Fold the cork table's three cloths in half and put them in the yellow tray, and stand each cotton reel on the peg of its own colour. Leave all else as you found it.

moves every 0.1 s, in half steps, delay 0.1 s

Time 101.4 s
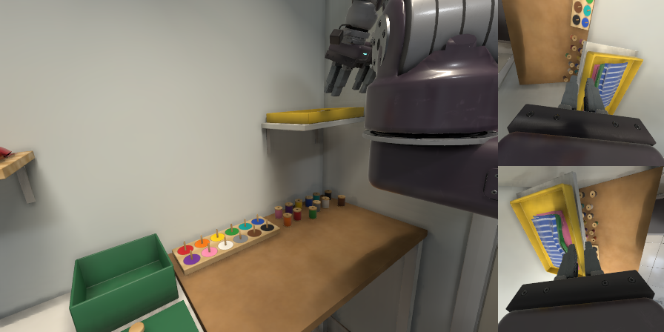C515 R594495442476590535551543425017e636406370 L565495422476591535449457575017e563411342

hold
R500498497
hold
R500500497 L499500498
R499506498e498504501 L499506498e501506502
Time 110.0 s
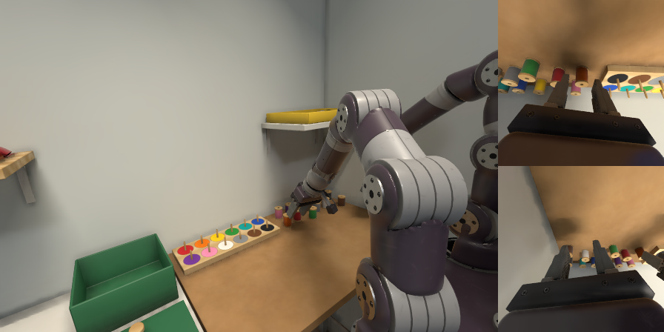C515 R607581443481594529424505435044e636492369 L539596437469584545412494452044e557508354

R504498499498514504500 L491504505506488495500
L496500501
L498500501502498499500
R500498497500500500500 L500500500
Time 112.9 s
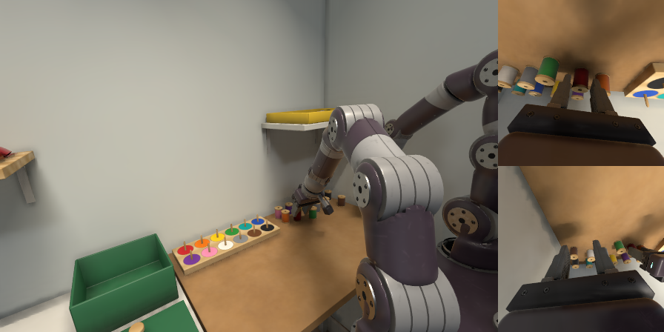C515 R608581443481594529417500444044e636492370 L546603452480583552406500465038e557514365

L495514512
L496512508
L498506507
hold
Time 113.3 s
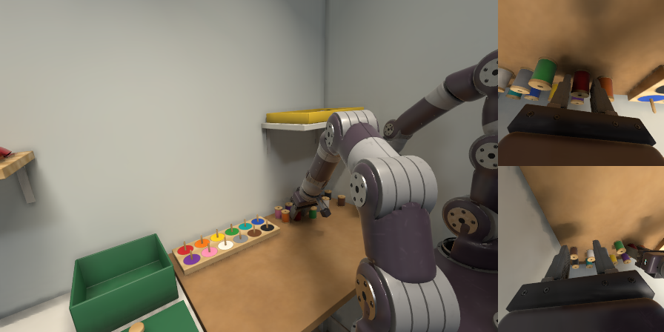C515 R608581443481594528417500444044e636492370 L545606455481583552406500465038e556517368

hold
L500498497
hold
L499498498500500500497
hold
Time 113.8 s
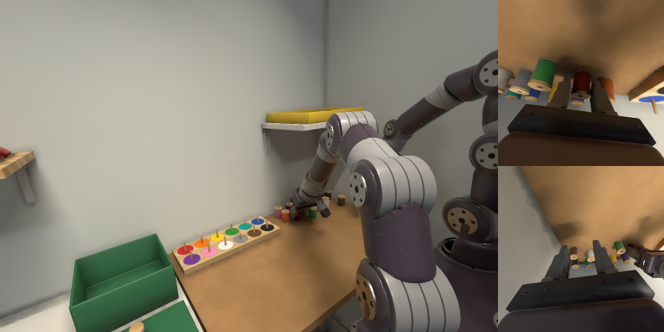C515 R608581443481594528417500444044e636492370 L545606455480583552406500465037e556517369

L500498497500500500497
hold
L500498497500500500497
hold
hold
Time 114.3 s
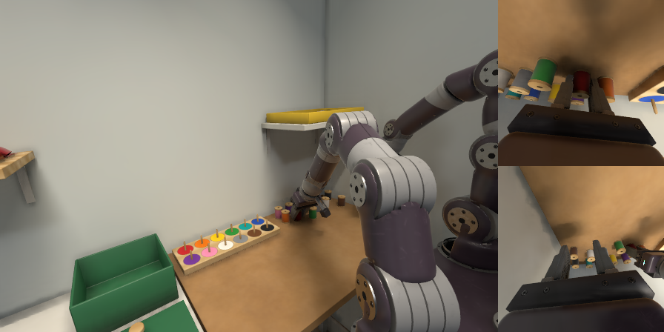C515 R608581443481594528417500444044e636492370 L545606455480583552406500465031e556517369

hold
L502482493
L504462486
L507442478
L506434474
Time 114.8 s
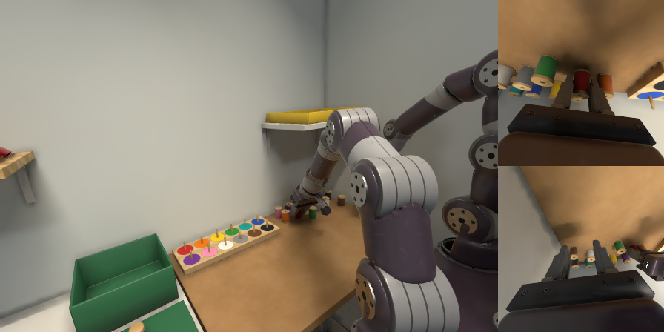C515 R608581443481594528417500444044e636492370 L545602454480583552406500465031e557515367

L491440471500498500500
L473456468500496500500
L452476468500494500500
L435490466500492500500
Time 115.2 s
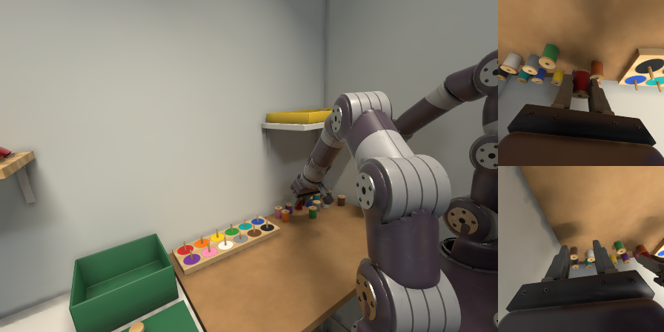C515 R608581443481594528417500444044e636492370 L544591448480583552407500464031e556508358

L426496466498492501500
L426496466498492501500
L426498466500492500500
L425498464500490500500
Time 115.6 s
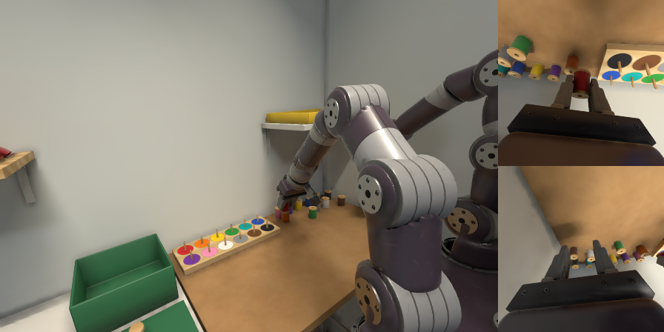C515 R608581443481594528417500444044e636492370 L529590441477583551409500459031e551505353

L425496464500490500500
L426496466498492501500
L426498466498492501500
L426498466500490500500
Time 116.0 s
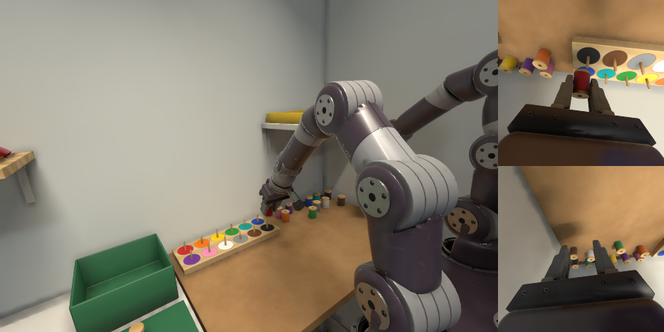C515 R608581443481594528417500444044e636492370 L513589434475583550411500454031e546503350

L425498464500490500500
L425498464500492503500
L426496466500492503500
L426496466500490500500
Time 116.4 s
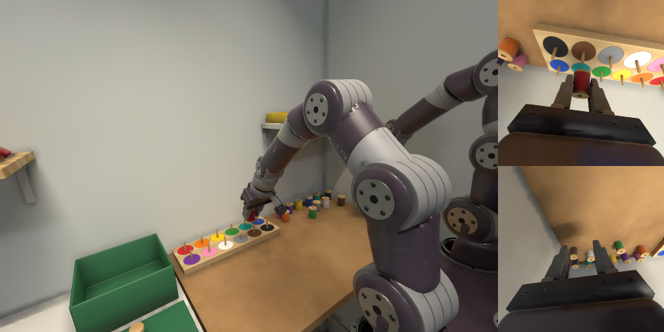C515 R608581443481594528417500444044e636492370 L498589427472583548414500449031e541503348

L425496464500490500500
L425498464500492503500
L426498466500492503500
L426498466500490500500
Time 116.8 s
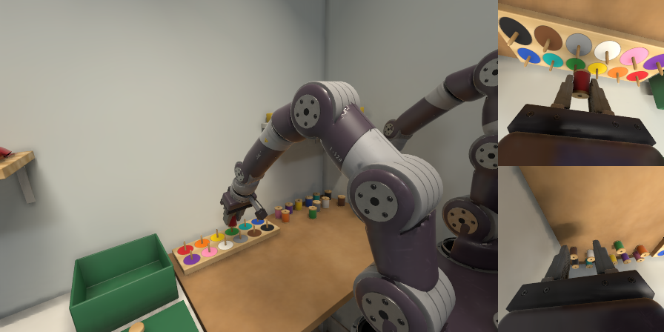C515 R608581443481594528417500444044e636492370 L482589419469583546417500444031e535503346

L425500467500492500500
L424502470498494501500
L425508474498494501500
L425508477
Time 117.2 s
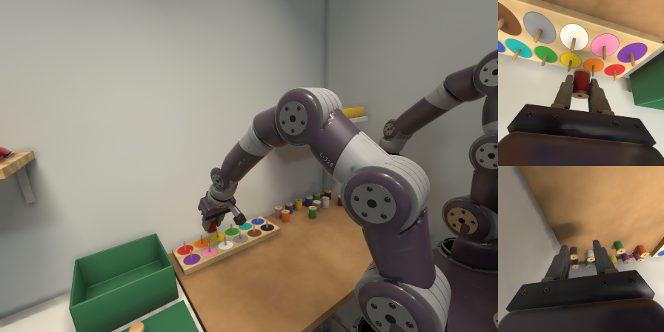C515 R608581443481594529417500444044e636492370 L466589413467583544420500440031e528506346

L429508479501496502500
L439504481501496502500
L453504485
L467502489
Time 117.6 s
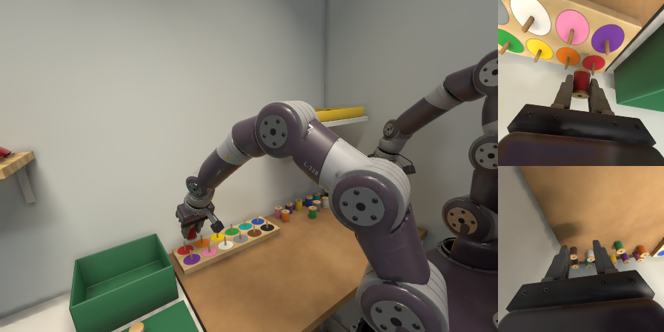C515 R607581443481594529417500444044e636492370 L451591408465583543422500437031e520510346

L484500493
hold
hold
L502498499500498500500
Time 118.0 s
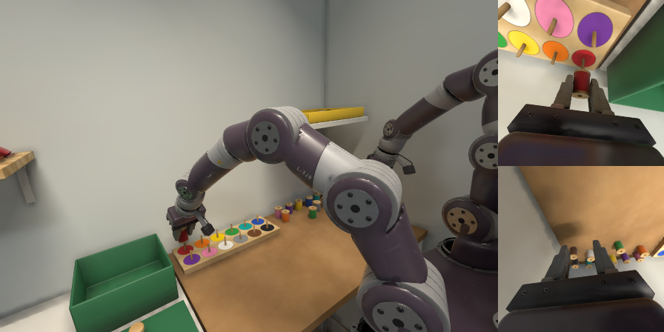C515 R607581443481594529417501444044e636492370 L446592407465583543422500437031e517512346

hold
hold
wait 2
L503496500
hold
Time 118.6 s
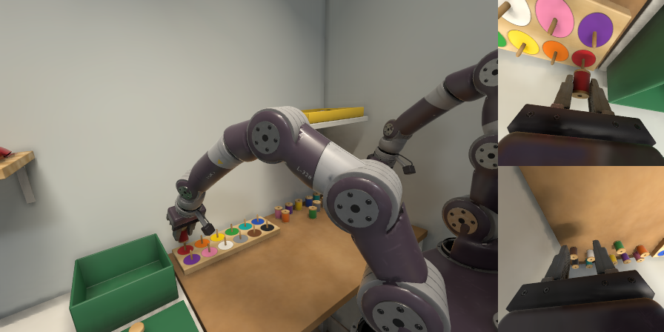C515 R607581443481594529417501444044e636492370 L446592407465583543423500436031e517512346

L503498500
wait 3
L502498499
L502500499
L502504499
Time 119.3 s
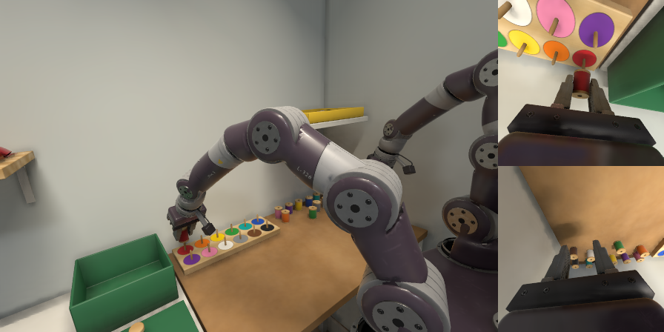C515 R607581443481594529417501444044e636492370 L447592407465583543423500436031e517512346

L503506497
L503506497
L502506499
L502506499
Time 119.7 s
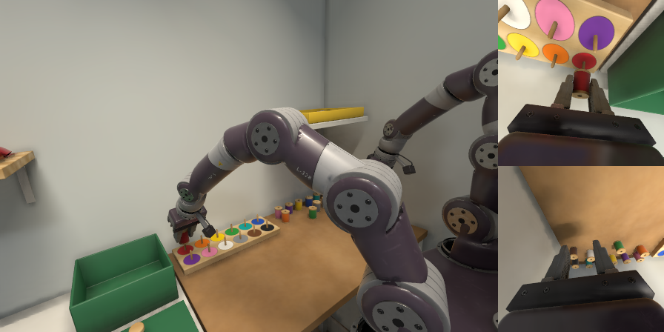C515 R607581443481594529417501444044e636492370 L447594407465583543423500437031e517513347

L500508500
hold
hold
hold
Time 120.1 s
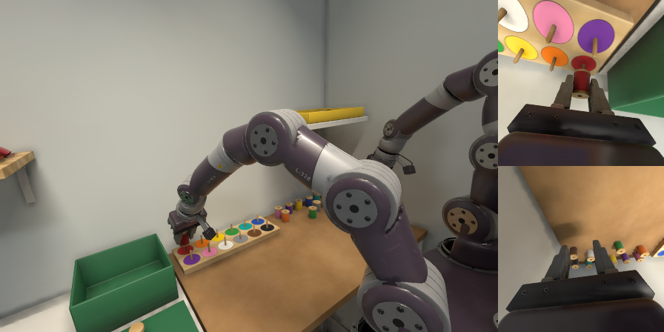C515 R608581443481594529417501444044e636492370 L447595407465583543423500436031e516513347

L500502500
L499508498
L502514499
L502514499
L502514499
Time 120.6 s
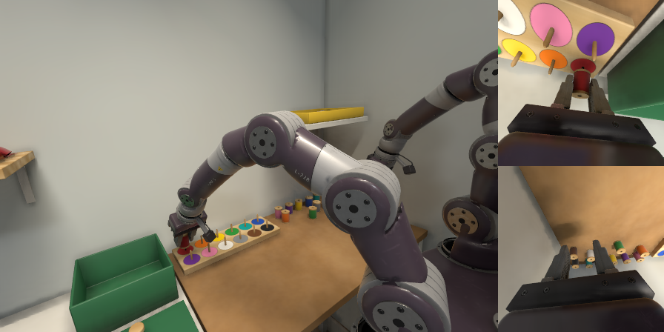C515 R608581443481594529417501444044e636492370 L447598407465583543423500436031e515514347

L502512499
L502510499
L502506499
L502502499
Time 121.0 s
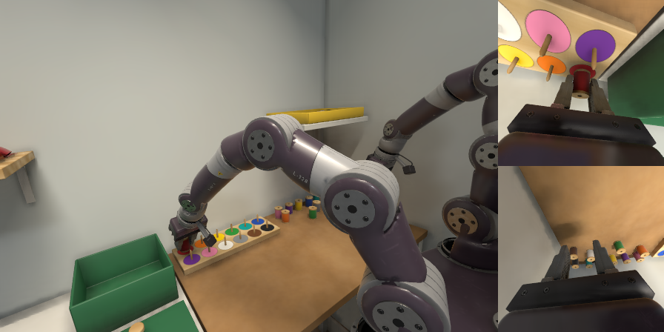C515 R608581443481594529417501444044e636492370 L447600407465583543423500436031e515515348

L502500499
hold
hold
L502500499500500500510
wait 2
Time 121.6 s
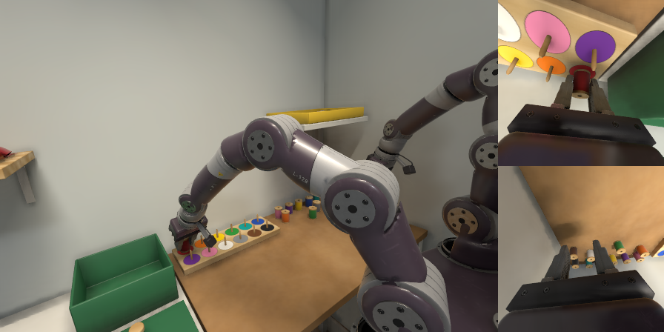C515 R608581443481594529417501444044e636492370 L447601407464583543423500436033e515516348

hold
hold
hold
L505480493
L512462487
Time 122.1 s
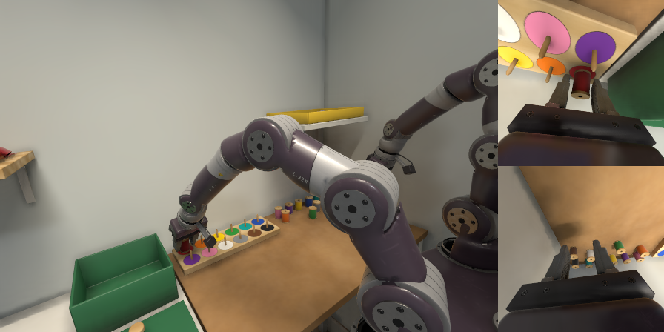C515 R607581443481594529417501444044e636492370 L447601407465583543423500436041e515516348

L521446485
L531444487
L545456501500502500500
L560476518
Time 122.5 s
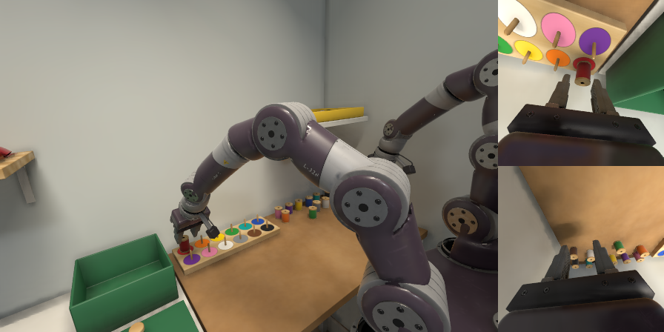C515 R608581443481594529417501444044e636492370 L451591404464583543423500436041e520510344

L570490530
L574496534500502500500
L577500535
L578500536500502500500
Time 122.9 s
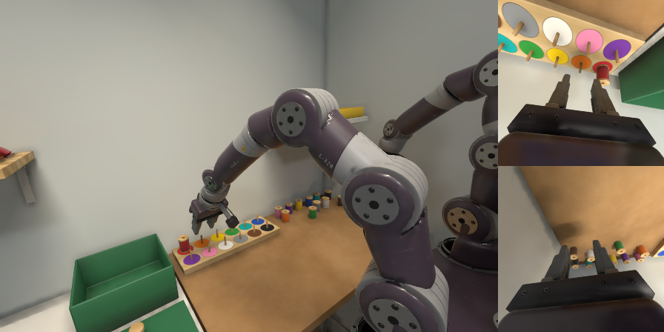C515 R608581443481594528417501444044e636492370 L464588410464583544422500437041e528505344

L576498537
L576498537499504498500
L575500536
L577500535502502499500
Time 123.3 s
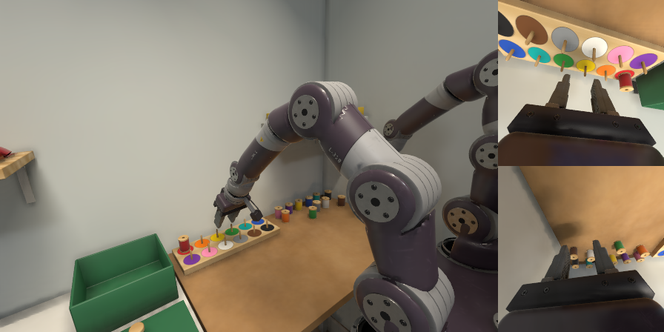C515 R608581443481594529417501444044e636492370 L480589418465583543421499438041e536503346

L577500535502502499500
L578500536
L577500535
L575500536502504499500
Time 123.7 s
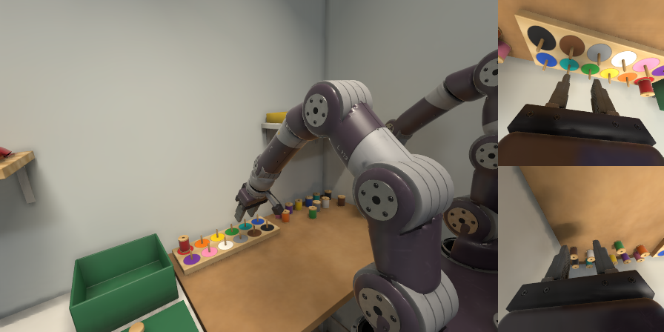C515 R608581443481594529417501444044e636492370 L496589426465583544421499439041e542503348

L575500536
L575502536
L574502534500502500500
L574506534
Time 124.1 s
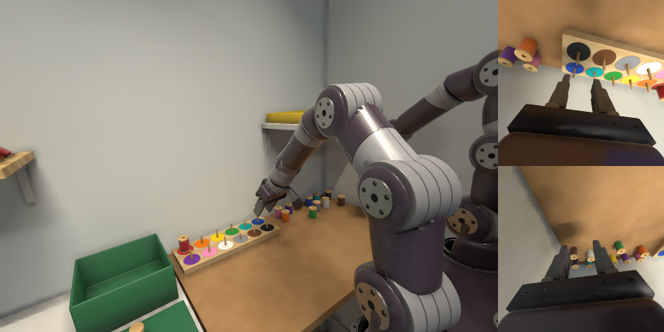C515 R608581443481594529417501444044e636492370 L512589434466583545420500440041e548505351

L571514534500504497500
L567524535500504497500e520514533
L560530533500504500500e519518534
L552530530500504500500e516520531
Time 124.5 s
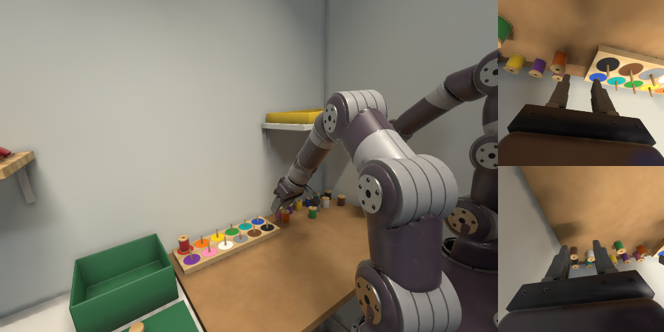C515 R608581443481594529417501444044e635491370 L527592441467583545419500441041e553508357

L541526520502504499500e512518524
L527516514
L515508505
hold
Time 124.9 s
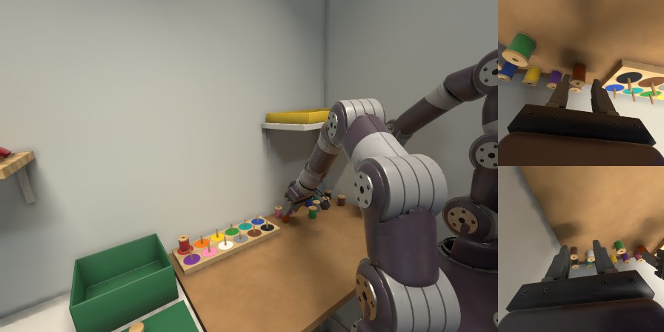C515 R608581443481594529417500444044e635492370 L536598447468583546418500443041e556512362

hold
hold
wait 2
L499498498
L496498498
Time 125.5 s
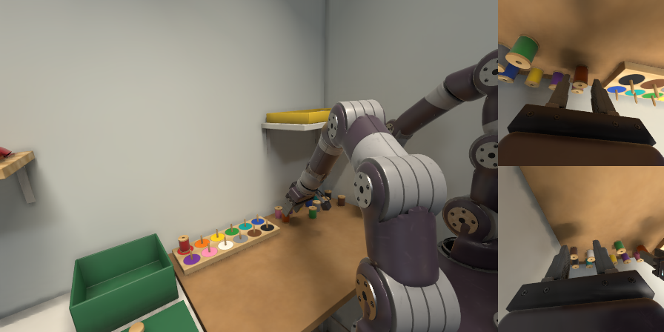C515 R608581443481594528417500444044e635492370 L537598447468583546418500443041e556512363

hold
hold
hold
L498502501
L497508505
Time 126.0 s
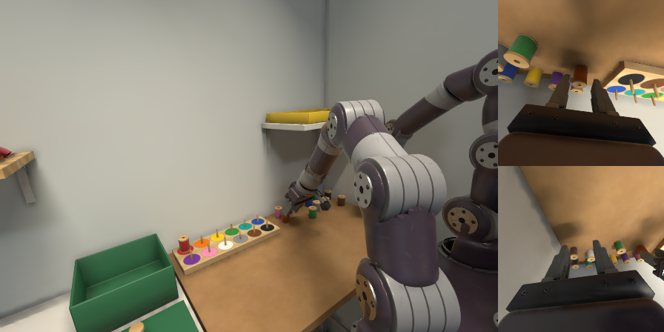C515 R608581443481594528417500444044e635492370 L536598447468583546418500443041e556512363

L492514509
L489516512
L488518513
L488518513
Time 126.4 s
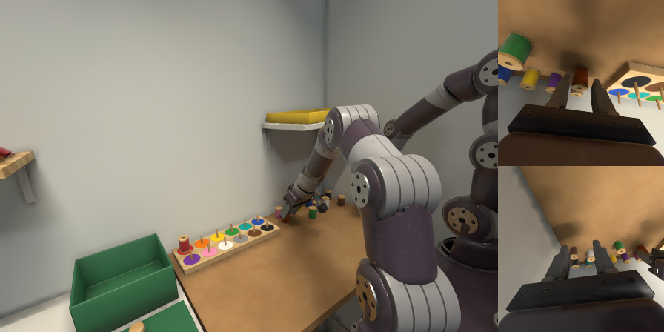C515 R608581443481594528417500444044e635492370 L534602450468583546418500443041e555514365

L489516512
L491514511
L492510506
L495506504
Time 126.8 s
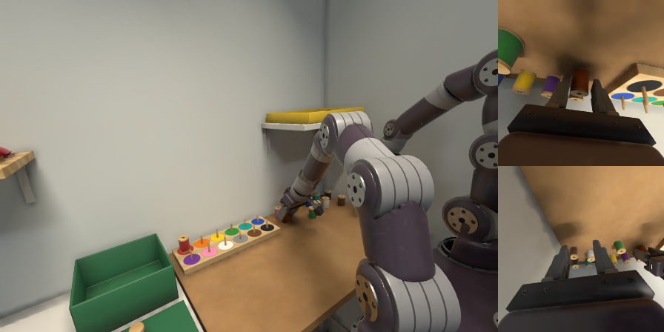C515 R608581443481594528417500444044e635492370 L532606452468583546418500443041e554517369

L498502501
hold
hold
L500498497500500500497
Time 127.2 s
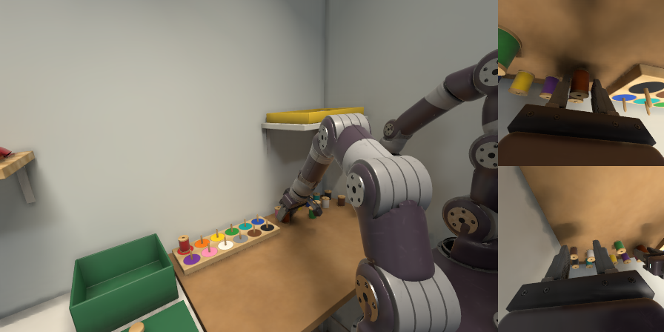C515 R608581443481594528417500444044e635492370 L532606453468583546418500443041e554518370

hold
L499498498500500500497
hold
L500498497500500500497
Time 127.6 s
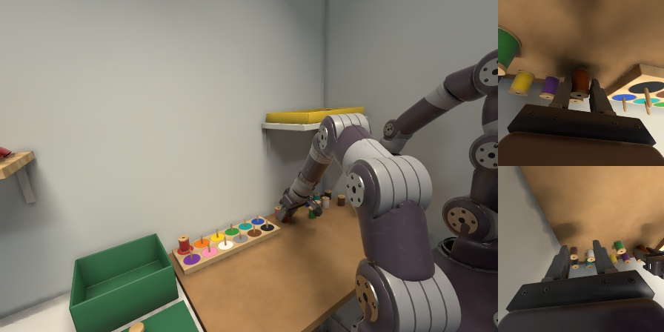C515 R608581443481594528417500444044e635492370 L532606453468583546418500443035e554518370

hold
L500498497500500500497
hold
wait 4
L505480493
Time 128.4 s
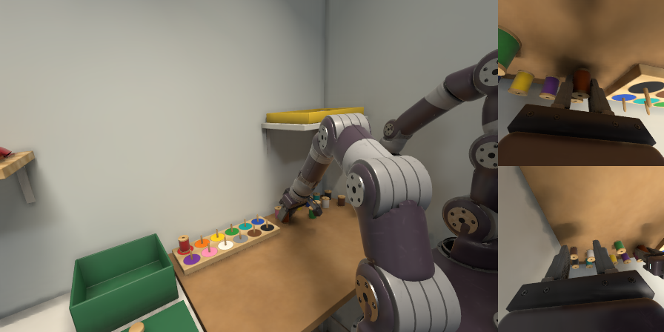C515 R608581443481594528417500444044e635492370 L532606453468583546418500443031e554518370

L508460488
L513442478
L511432472
L498438470
